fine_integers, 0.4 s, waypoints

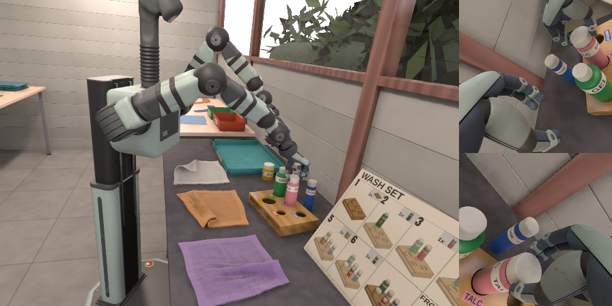R 598 66 153, 0 0 -100, 87 49 0, 31, tips 13 13 105, 20 58 105, 6 57 105, -9 36 46. L 513 209 219, 0 0 -100, -97 23 0, 38, tips 12 -14 105, 20 -65 106, 5 -64 106, -9 -34 55. Base. Camera 586 -918 578, -22 91 -34, 96 27 8
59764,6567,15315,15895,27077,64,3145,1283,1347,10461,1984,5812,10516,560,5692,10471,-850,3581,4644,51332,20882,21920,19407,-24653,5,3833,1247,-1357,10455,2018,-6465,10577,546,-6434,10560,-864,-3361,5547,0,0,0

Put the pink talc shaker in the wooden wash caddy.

59769,6552,14273,15994,27048,62,1683,1512,3697,9857,1880,4636,10188,508,4724,10111,-847,3538,4678,51342,20875,21890,19215,-24780,-2,3855,1260,-1366,10457,2015,-6438,10574,542,-6443,10560,-862,-3361,5558,53,9,-5
